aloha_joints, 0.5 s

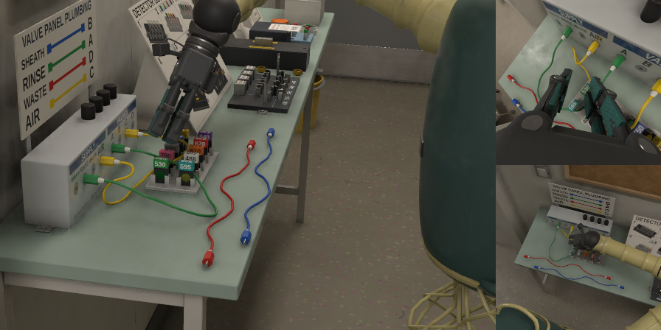R joints 110 42 76 123 88 49 -114, 655 29 113, 28 50 -82, 37 -84 -39, 34. Torso joints 539. Camera 296 1387 628, 14 -91 -38, -99 -17 4
[1.911, 0.738, 1.325, 2.152, 1.538, 0.848, -1.989, 0.30, 0.539]

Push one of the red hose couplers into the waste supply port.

[1.933, 0.566, 1.284, 2.330, 0.953, 0.940, -1.842, 0.30, 0.540]
